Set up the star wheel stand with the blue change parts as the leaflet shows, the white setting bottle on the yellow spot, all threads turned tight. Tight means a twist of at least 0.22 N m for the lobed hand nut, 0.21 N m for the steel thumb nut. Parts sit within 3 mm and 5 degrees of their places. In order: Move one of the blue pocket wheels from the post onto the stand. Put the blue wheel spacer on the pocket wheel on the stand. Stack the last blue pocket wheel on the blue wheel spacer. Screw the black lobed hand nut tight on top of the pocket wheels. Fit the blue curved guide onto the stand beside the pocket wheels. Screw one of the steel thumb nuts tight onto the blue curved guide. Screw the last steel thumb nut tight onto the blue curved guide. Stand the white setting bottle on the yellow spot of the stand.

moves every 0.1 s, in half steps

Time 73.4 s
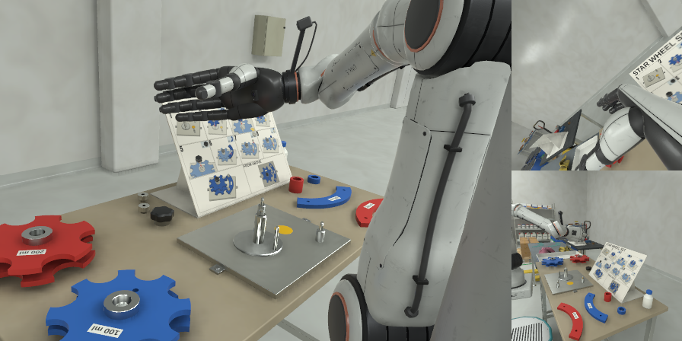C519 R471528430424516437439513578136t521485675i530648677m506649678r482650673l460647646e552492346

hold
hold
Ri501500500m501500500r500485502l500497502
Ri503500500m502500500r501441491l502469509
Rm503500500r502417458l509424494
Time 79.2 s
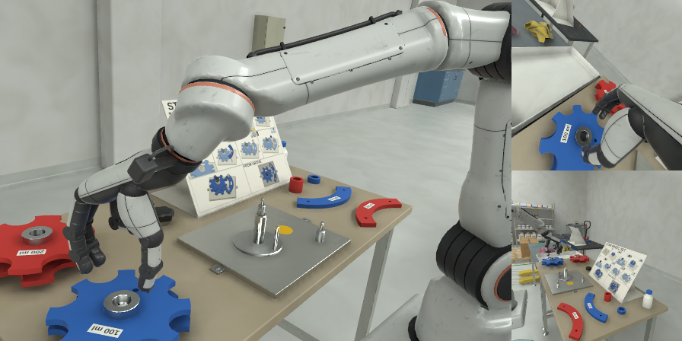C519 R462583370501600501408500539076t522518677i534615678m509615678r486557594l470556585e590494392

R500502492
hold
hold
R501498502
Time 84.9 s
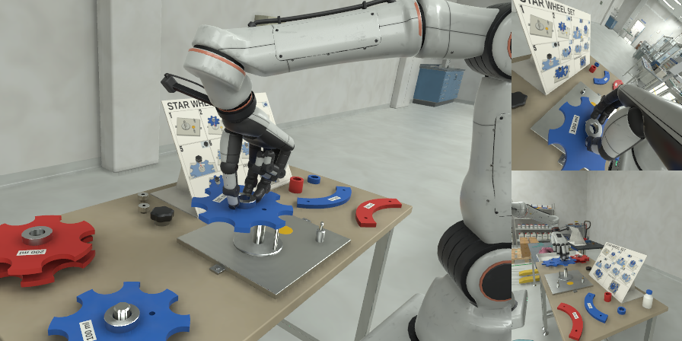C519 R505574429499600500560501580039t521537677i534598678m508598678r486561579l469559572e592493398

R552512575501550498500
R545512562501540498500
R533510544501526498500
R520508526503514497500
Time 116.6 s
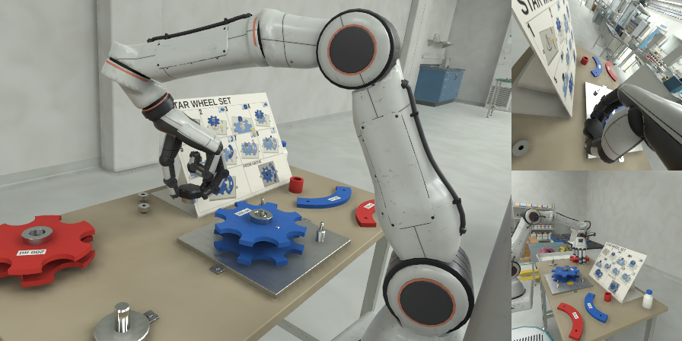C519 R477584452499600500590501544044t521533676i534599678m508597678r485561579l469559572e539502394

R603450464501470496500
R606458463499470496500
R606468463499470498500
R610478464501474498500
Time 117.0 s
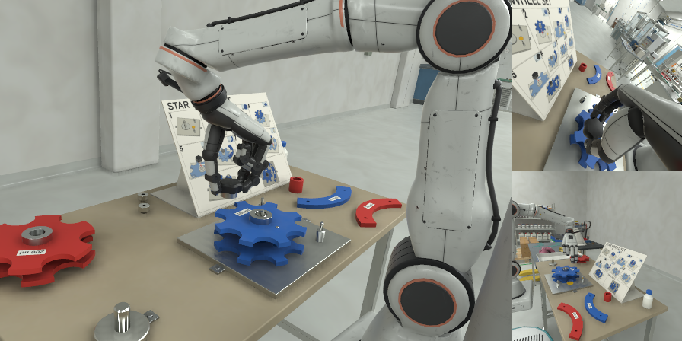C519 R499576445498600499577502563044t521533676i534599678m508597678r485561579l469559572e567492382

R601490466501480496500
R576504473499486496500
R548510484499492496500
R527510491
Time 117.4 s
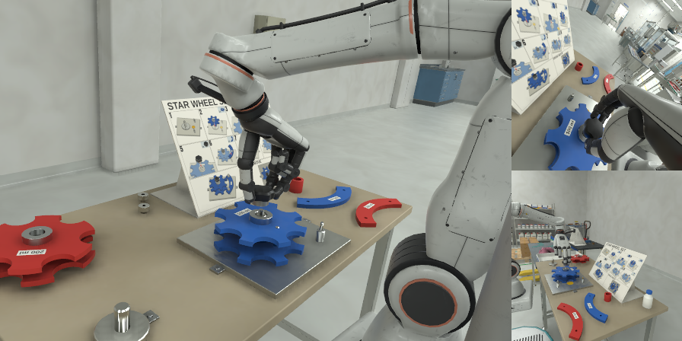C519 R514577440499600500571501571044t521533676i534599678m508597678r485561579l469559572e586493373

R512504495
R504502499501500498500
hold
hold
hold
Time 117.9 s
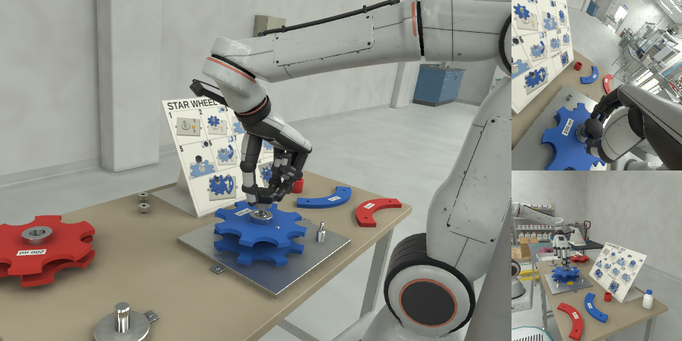C519 R515578440500600500571500571044t521533676i534599678m508597678r485561579l469559572e587493373

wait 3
R500498500
Rt504529492i497483495m500488496
hold
hold
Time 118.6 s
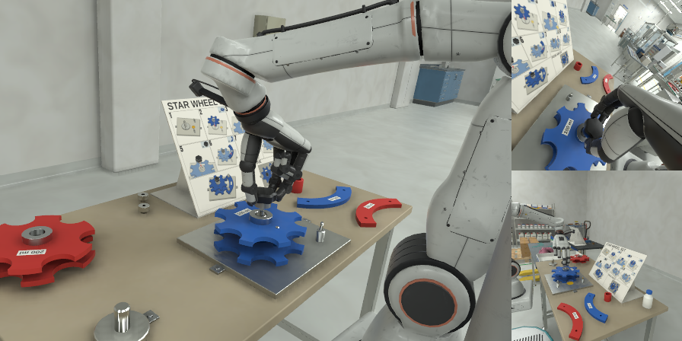C519 R515578440500600500571500571044t522533676i534599678m508597678r485561579l469559572e587493373

R499512504
R497524503
R498518501
hold
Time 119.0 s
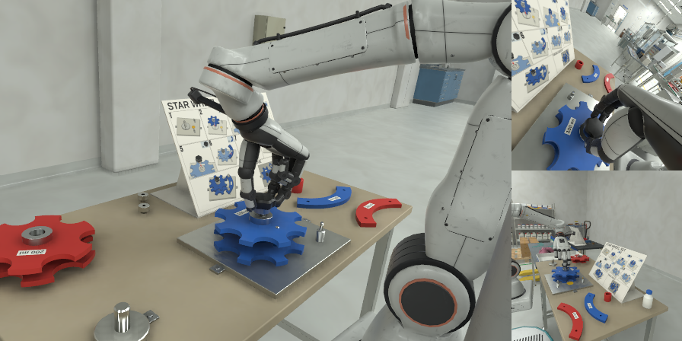C519 R514581440501600500571500570044t522534676i534600678m508598678r485561579l469559572e586493374

R500498500t502527493
hold
R500498500500502500500
R500498500500522500500
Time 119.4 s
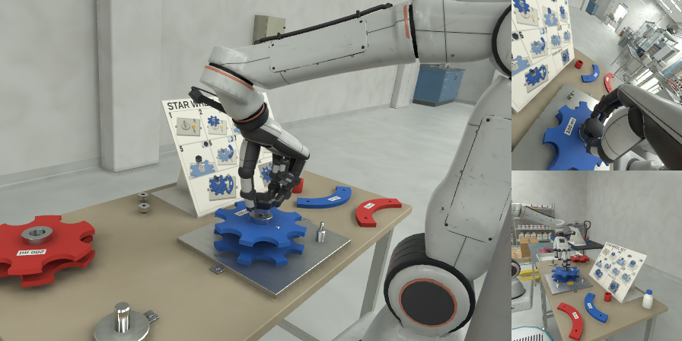C519 R514581440500600500573500569044t522534676i534600678m508598678r485561579l469559572e586493374

R500498500500544500500
R500500500500560500500
R500500500500570500500
R500500500498574499500
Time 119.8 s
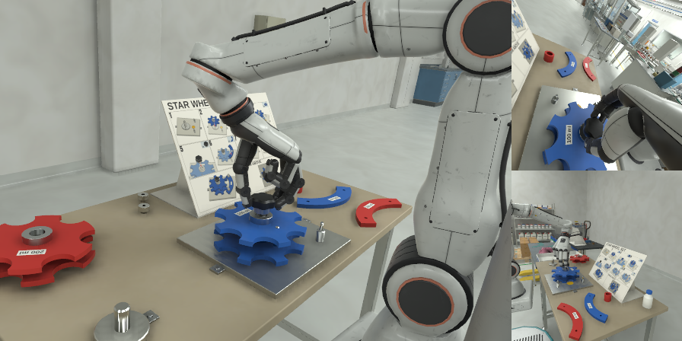C519 R514581440500600500596500528044t522534676i534600678m508598678r485561579l469559572e574492379

R502500501498574499500
R502500501498574499500
R502500501500570500500
R502500501500542500500
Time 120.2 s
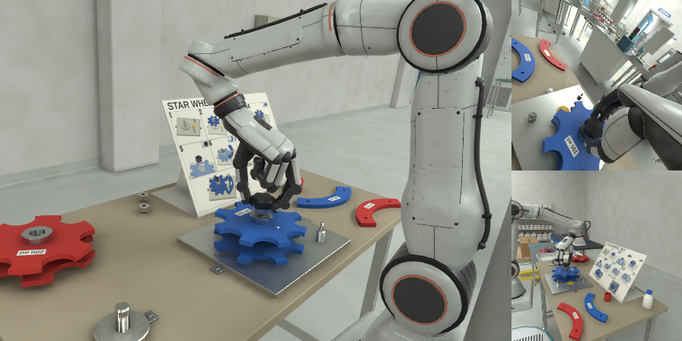C519 R514581440500600500597500476044t521534676i534600678m508598678r485561579l469559572e564493386

hold
hold
R511500499t502521495i498486497m500491497
R521498500t500507499i499495499m500497499
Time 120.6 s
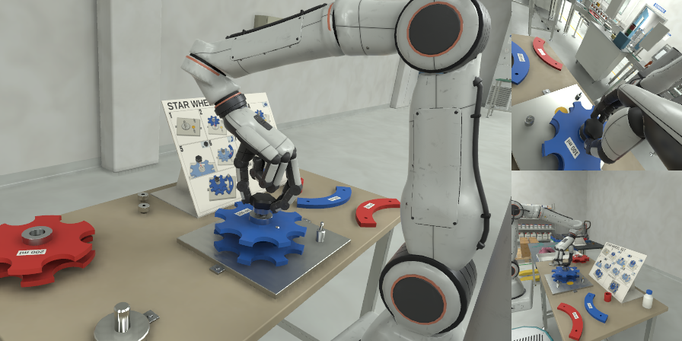C519 R514581440499600500597501474044t521531676i533598678m508596677r485561579l469559572e563493387

R530498510500494500500t500501500i500502500m500501500
R539498523501490498500t501503500i500505501m500504501
R542500528501488498500t503506499i501506501m500505501
R542502522501486498500t502510499i500504500m500504500
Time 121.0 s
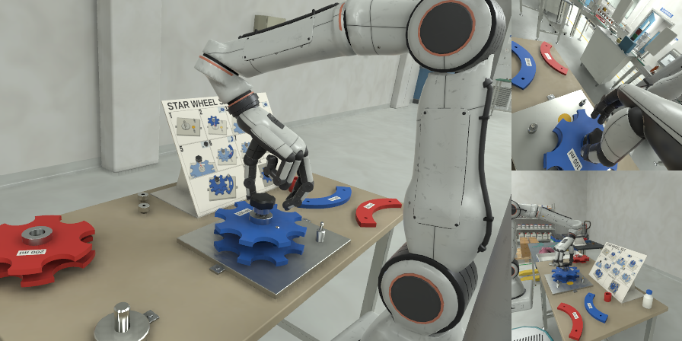C519 R521581445499600500598501481060t524519677i534602678m508600678r485561579l469559572e567493385

R543502510501484498500t499509499i500506500m500507500r500499502l500499502
R542500499501484498500t496504499i500509500m500511500
R537498487501484498500t493504499r500497508l501497507
R531500477501484498500t490504499m501505500r500498506l501499504
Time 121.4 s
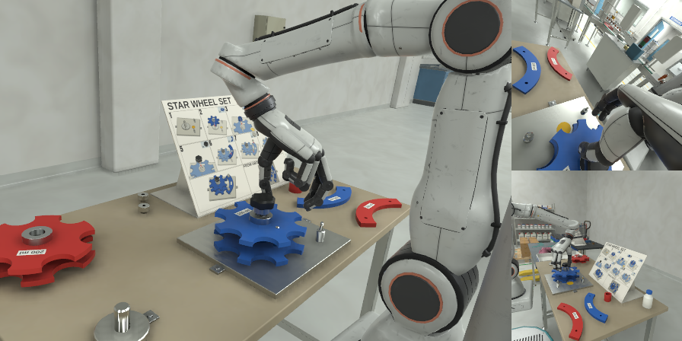C519 R529581446499600501600501491067t531523677i534611678m508611678r486558585l469557577e572492381

R523500469498484499500t487504499l502497505
R512500464498482499500t484499499r500500503l501498504
R499502460499482498500t482493499
R488504461499482498500t483487500r500500503l501500503
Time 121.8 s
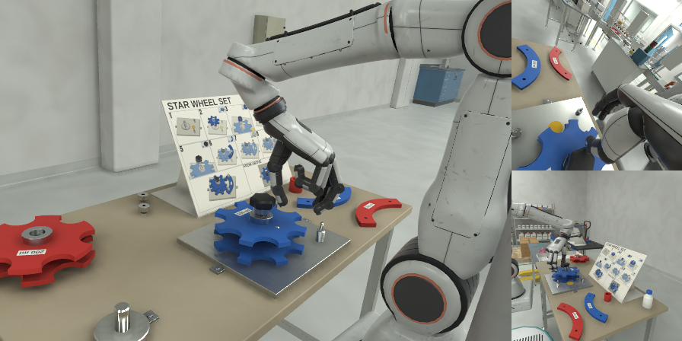C519 R532580439499600500600501501053t518537674i534611678m509611678r486558590l469554582e579492376

R475504470499482498500t489481501r500500503
R470502481501482498500t497480502r500500503l501501502
R465502492501484498500t500484501r500500502
R465502501498486499500t504490501r500499502l500501501
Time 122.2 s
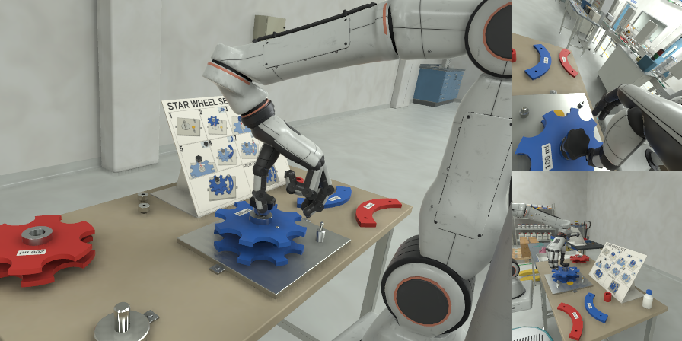C519 R525581435500600500599500513075t511515675i534611678m509611678r486558593l470555584e580492376

R466500509498486499500t508501501
R470500517500486500500t509506501
R474500526499484502500t507507501
R482500535499486502500t505506500
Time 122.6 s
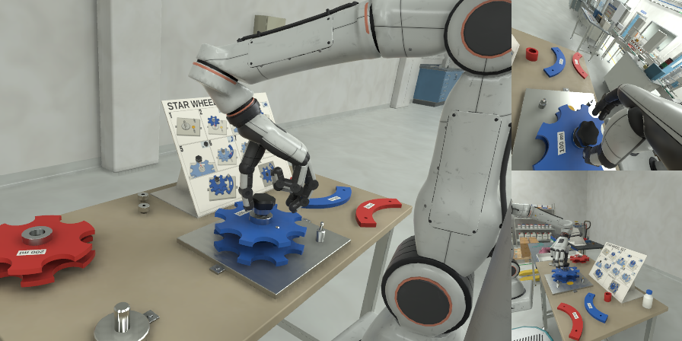C519 R518581440500600499597500524072t518518677i534611678m509611678r486557594l470556585e575492379

R491498539501488502500t505506500
R501498542502486501500t505507500
R512498539502486501500
R521498535502486501500t503509500
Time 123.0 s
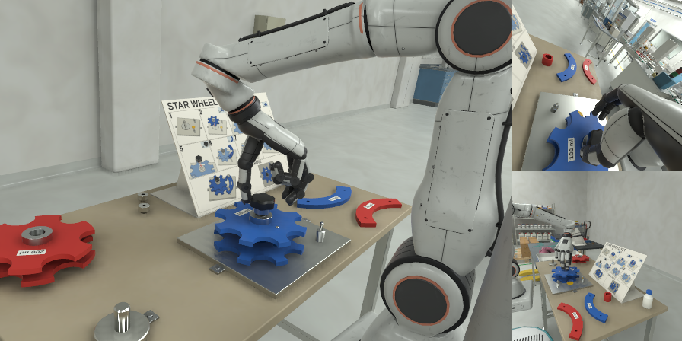C519 R518581448500600499594500534073t524517677i534611678m509611678r486557594l470556585e573492380

R529498529502486501500t500510499
R536498520502486501500t498511499
R539498509502486501500t495511499
R538500496502486501500t492508499
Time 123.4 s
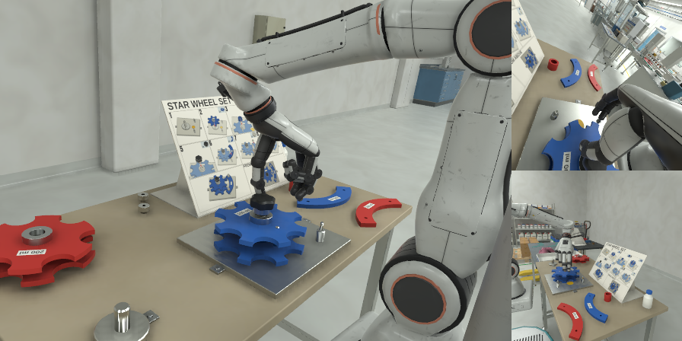C519 R525581452500600500590501543062t531528676i534611678m509611678r486557594l470556585e578492377

R535500485500486500500t489504499
R530500475501486498500t487498500
R519502468501484498500t486492501
R508504465501484498500t488487501
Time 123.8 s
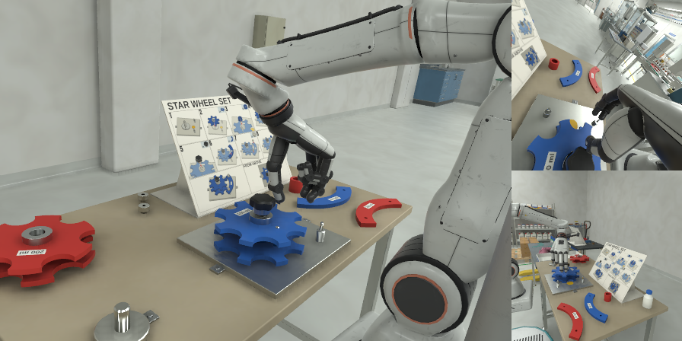C519 R530581448499600500586501552053t519537675i534611678m509611678r486557594l470556585e586493371

R496504464501484498500t492482502
R484502467500484500500t497480502
R474502472500486500500t502481501
R470502481501486498500t505487500
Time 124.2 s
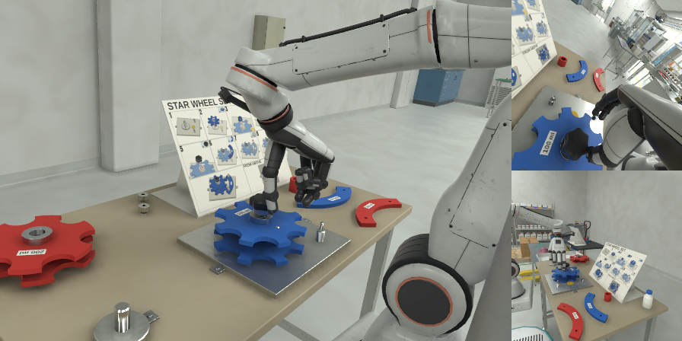C519 R526581442500600500579500561072t512518676i534611678m509611678r486557594l470556585e591494369

R465500490500486500500t508492500
R463500500498486501500t507500501
R464500511498486501500t505506501
R470500517500488500500t503508500
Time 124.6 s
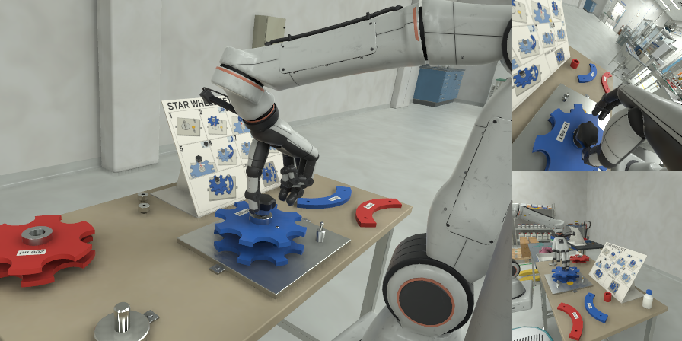C519 R519581442500600499572500569074t519516677i534611678m509611678r486557594l470556585e588493372

R482498512t502507500
Rt503507500
R501498502t503507500
Rt503508500
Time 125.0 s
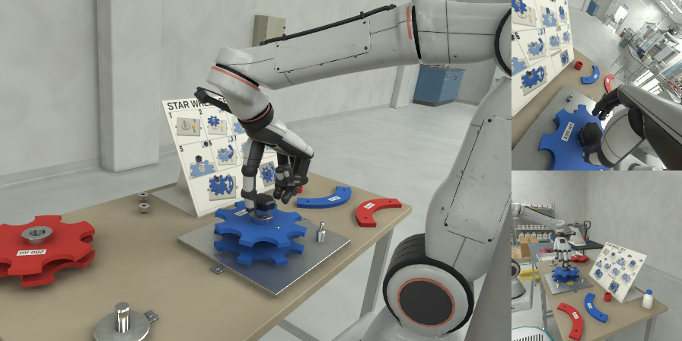C519 R517581443500600500571500571072t520518677i534611678m509611678r486557594l470556585e586493373

hold
Rt503509499
R502500507t504509499
R496500522t504510499
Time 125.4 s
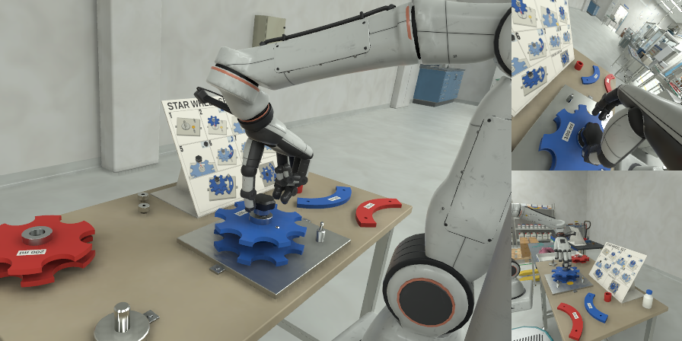C519 R516581444500600500571500571072t521518677i534611678m509611678r486557594l470556585e586493373

R492498535
R499498541t502512499
R510498538
R524498534t498513499
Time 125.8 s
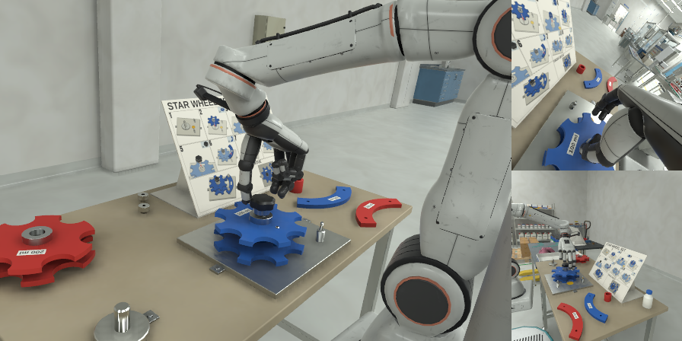C519 R515581452500600499571500570068t527522677i534611678m509611678r486557594l470556585e582492375

R534498526t496511499
R539500515t493509499
R543500503t490504499
R544500489t488499500
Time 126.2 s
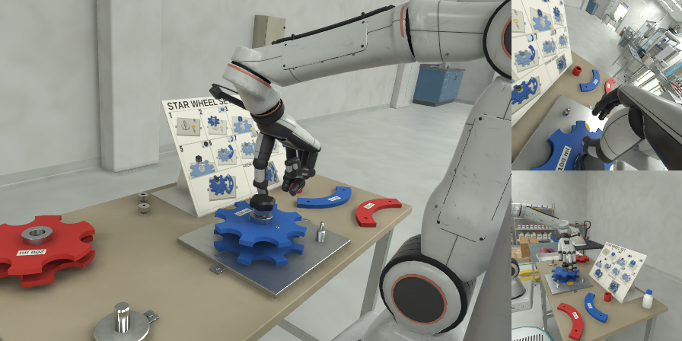C519 R523581455500600500571501570055t528535675i534611678m509611678r486557594l470556585e584492372

R539502478t487494500
R530504467t489489501
R517504461t491485501
R505502458t495481502
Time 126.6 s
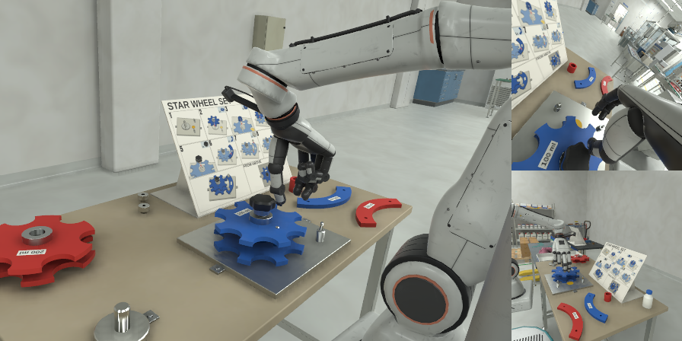C519 R529581449499600500571500570055t514535675i534611678m509611678r486557594l470556585e592494367

R493502457t499479502
R481502464t503481502
R472502474t507487501
R465502484498500499500t508493501
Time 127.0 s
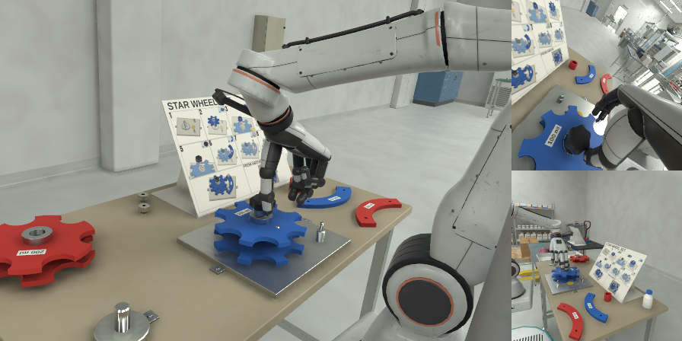C519 R524581442500600501571499571076t516513677i534611678m509611678r486557594l470556585e594494368

R464502494t508499500
R465500507t506502500
R469500516t502507500
R476500527t500509500
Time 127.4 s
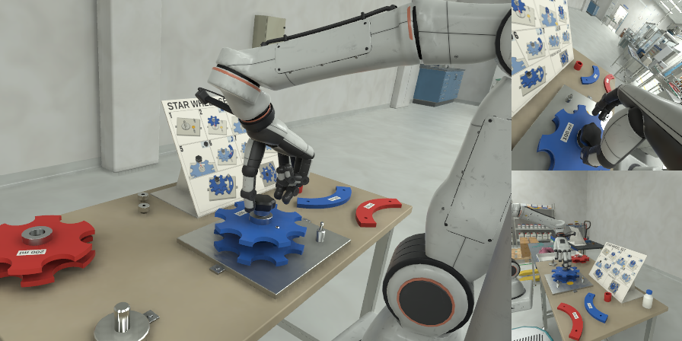C519 R516581444501600500571500571074t522516677i534611678m509611678r486557594l470556585e587493373

R487500534
R498500539t501508500
R508500538t501510500
R522498533t500511499
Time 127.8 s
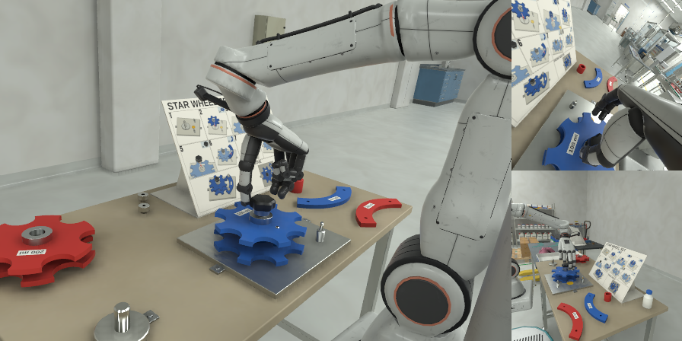C519 R515582451500600499571501571074t525515677i534611678m509611678r486557594l470556585e582492375

R532498527t498513499
R541500517t494513499
R545500504t491511499
R545500488t488505499
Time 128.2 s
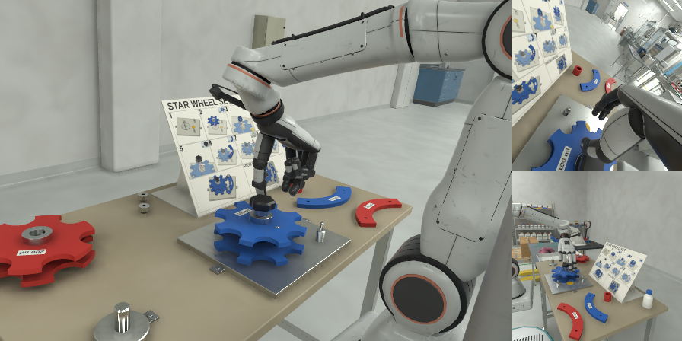C519 R523581455499600499571501570057t529533676i534611678m509611678r486557594l470556585e584492372

R540502476t486498499
R532502465t487491500
R519504460t490486501
R505504458t495483502
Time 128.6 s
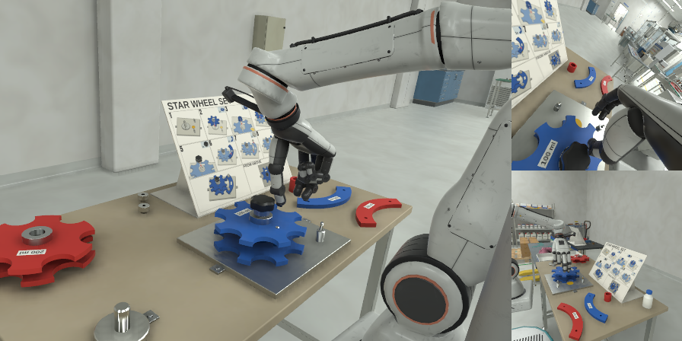C519 R529581449499600500571501570056t514533675i534611678m509611678r486557594l470556585e592494367

R492504461t500482502
R481502464t503484501
R472502474t506488501
R465500484t508493501
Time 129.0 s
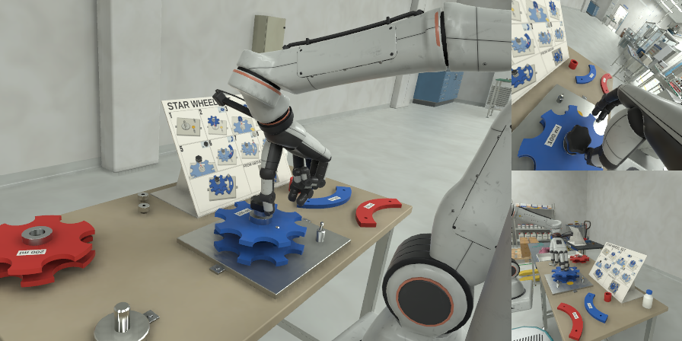C519 R524582442500600500571500571074t515515676i534611678m509611678r486557594l470556585e594494368

R462500494t508497501
R465500505t507501501
R472502513t505503500
R485500510t503506500
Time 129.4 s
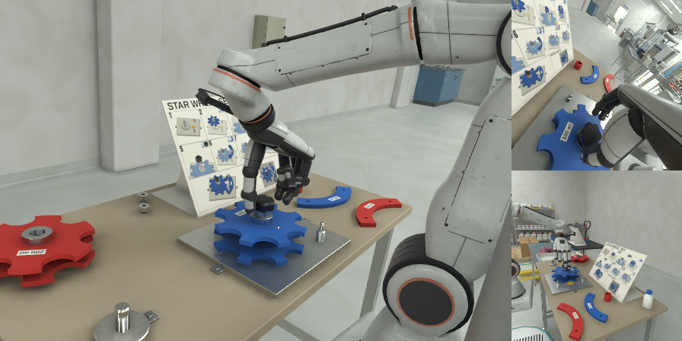C519 R517582443501600500571500571075t523515677i534611678m509611678r486557594l470556585e587493373

Rt501507500
Rt500507500
Rt499507499
R499500504t499508499
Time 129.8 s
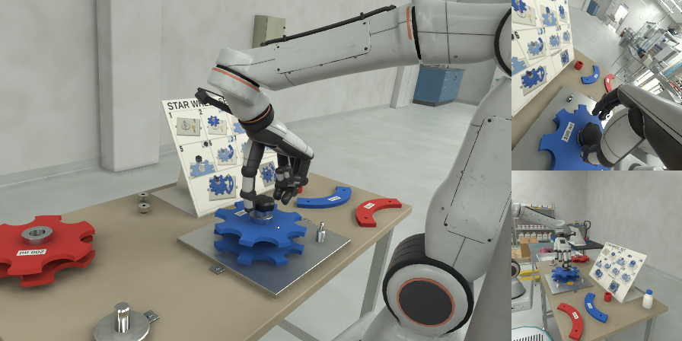C519 R517582443500600500571500571072t523517677i534611678m509611678r486557594l470556585e587493373

R491500518t499508499
R487498532t500509499
R495498542
R507498541t501510499
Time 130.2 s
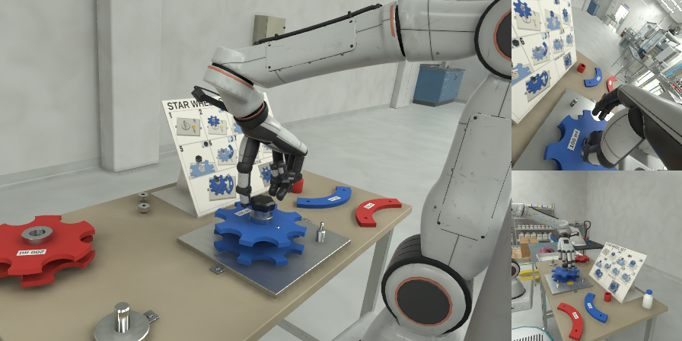C519 R514582450500600499571500571072t523518676i534611678m509611678r486557594l470556585e582492375

R523498537t499511500
R535500530
R543500518
R546500505t493505499
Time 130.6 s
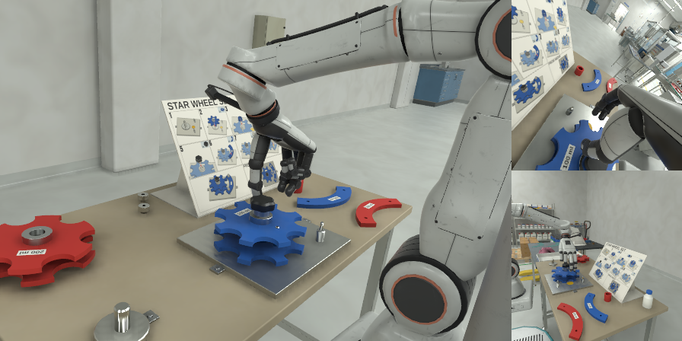C519 R521582456500600499571501570060t528530677i534611678m509611678r486557594l470556585e583492373

R547500488t491501499
R540500476t489496500
R530502465t490491500
R520502458t492488501
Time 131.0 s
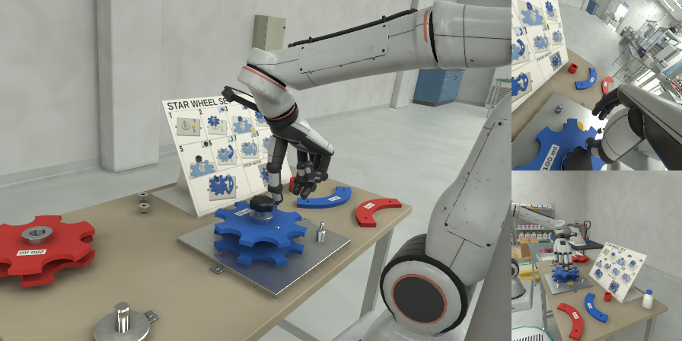C519 R529581451499600500571501570055t518535675i534611678m509611678r486557594l470556585e590494368

R506502454t495485501
R491502456t499484501
R479504463t503485501
R469502471t506489501
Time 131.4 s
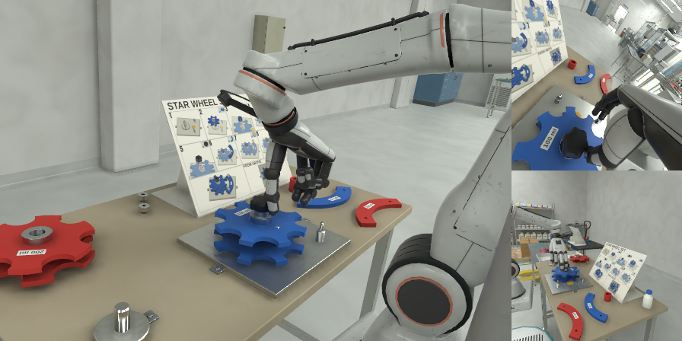C519 R526582443500600500571500571072t515518676i534611678m509611678r486557594l470556585e595495367

R464500482t506495501
R460500493t506499501
R461502508t503505500
R466502518t501507500
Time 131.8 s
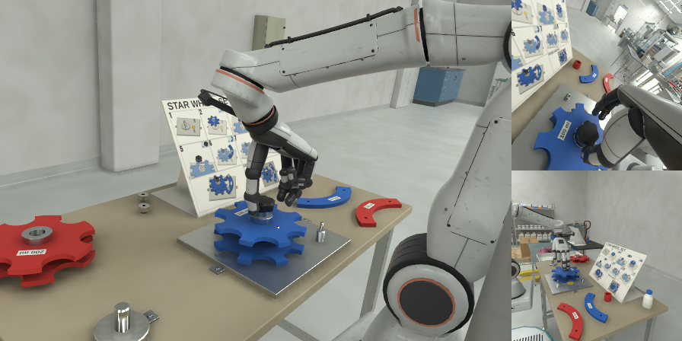C519 R518582442501600500571500571073t521517677i534611678m509611678r486557594l470556585e589493372

R474500528
R484498537t501506500
R497500541
R509500542t501507499
